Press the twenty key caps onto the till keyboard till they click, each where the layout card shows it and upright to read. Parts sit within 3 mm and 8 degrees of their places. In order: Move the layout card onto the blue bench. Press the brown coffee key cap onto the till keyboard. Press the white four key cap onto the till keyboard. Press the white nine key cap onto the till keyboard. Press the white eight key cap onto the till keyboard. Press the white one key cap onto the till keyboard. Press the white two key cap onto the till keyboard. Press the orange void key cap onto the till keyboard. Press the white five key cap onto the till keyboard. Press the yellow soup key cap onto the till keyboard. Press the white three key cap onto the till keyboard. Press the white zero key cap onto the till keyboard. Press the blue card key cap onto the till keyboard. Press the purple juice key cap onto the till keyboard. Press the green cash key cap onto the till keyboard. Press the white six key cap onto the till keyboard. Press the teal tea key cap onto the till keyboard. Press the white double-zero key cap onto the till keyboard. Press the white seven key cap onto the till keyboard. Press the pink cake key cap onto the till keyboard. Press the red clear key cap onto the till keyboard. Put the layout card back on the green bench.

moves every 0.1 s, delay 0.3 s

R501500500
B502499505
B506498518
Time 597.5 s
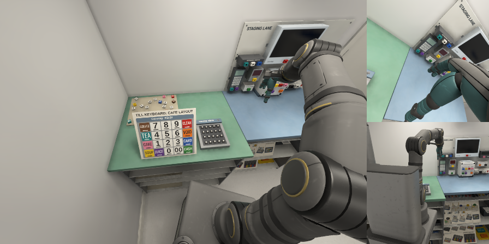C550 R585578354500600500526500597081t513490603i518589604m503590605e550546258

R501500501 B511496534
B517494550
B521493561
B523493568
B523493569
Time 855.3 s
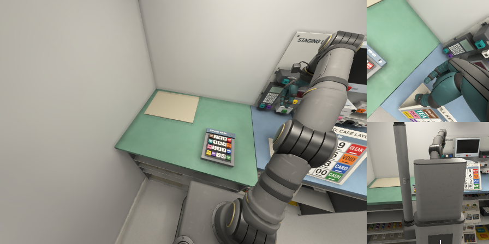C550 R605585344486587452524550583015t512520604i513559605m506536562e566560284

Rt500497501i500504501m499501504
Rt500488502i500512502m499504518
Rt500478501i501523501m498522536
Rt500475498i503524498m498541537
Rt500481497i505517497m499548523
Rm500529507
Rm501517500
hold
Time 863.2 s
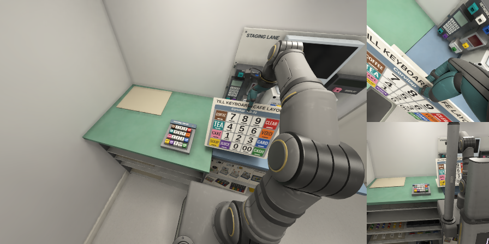C550 R563589343485587452527550582000t513533604i517543605m503544604e549548266

R430498500
R430497500500499500500
R431497501500499500500
R435497501500498501500
R441498500
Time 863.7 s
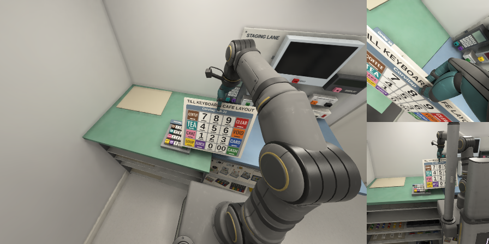C550 R531589343486587452525550583000t513533604i517543605m503544604e544548266

R452498500i498479488m502492495
R464498499
R480498500
R492499500
hold
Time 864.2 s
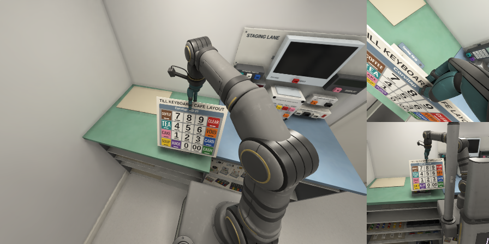C550 R505588343487587452524550583000t513533604i518542605m504544604e538551273

hold
hold
hold
hold
R503499500t505530483
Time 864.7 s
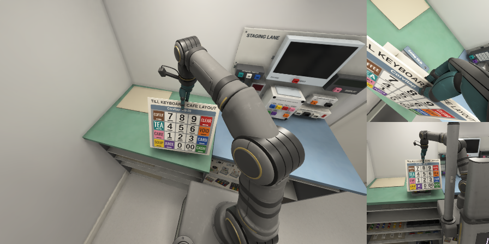C550 R501588343486587452523550584000t513533604i518542605m506544604e537551274

hold
hold
hold
hold
B500504500
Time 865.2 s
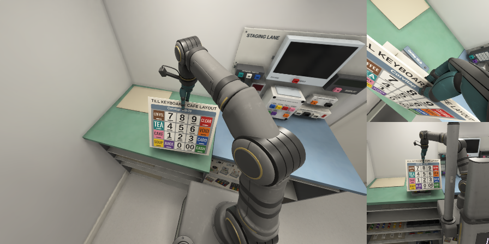C550 R501588343486587452523550583000t513533604i518542605m506544604e537551273

B500514500
Rt506530483m498491495 B501527500
B501539500
B501549500
Rt507530483m501492497 B502557500
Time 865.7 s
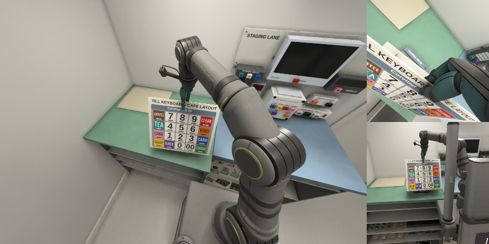C550 R501588343486587452523550584000t513533604i518542605m506544604e535551274

B502563500
B502566500
B502568500
B502567501
B501563501
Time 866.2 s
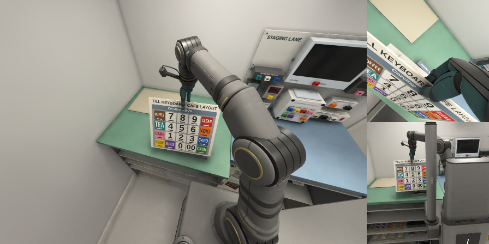C551 R501588343486587452523550583000t513533604i518542605m503544605e534551274

B501557500
B501549500
B501539500
B501527500
B501515500
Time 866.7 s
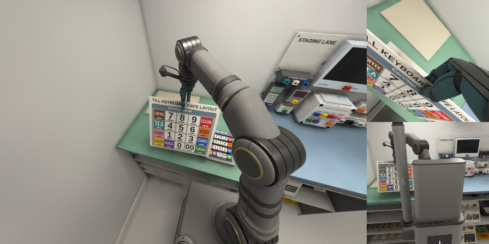C550 R501588343486587452523550584000t513533604i518542605m504544605e536551274

hold
hold
hold
hold
hold
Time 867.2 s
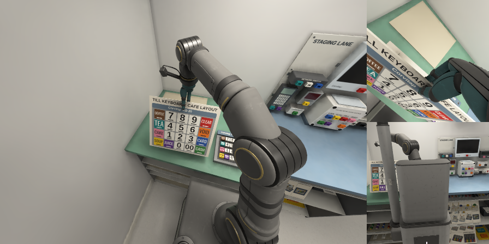C551 R502588343486587452523550583000t513533604i518542605m504544605e538551273

hold
Rt506530483i498480489m500491495
hold
hold
R502506500m502493496
